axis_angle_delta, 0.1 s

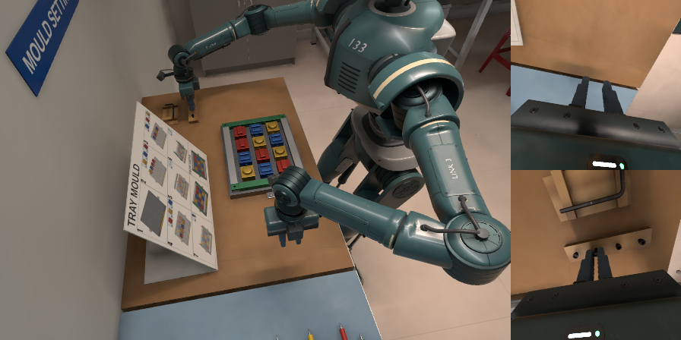R 564 -326 38, 0 0 -100, 1 -100 0, 8. L 329 340 118, 0 0 -100, -100 -1 0, 26. Base. Camera 426 718 832, -5 -65 -76, -99 15 -6

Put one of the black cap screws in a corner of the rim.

right position: -0.7 0.8 3.4; rotation: 0.48 0.48 -0.73 0.1; gripper: 0.0
left position: 0.0 0.0 0.0
base: 0.0 0.0 0.0
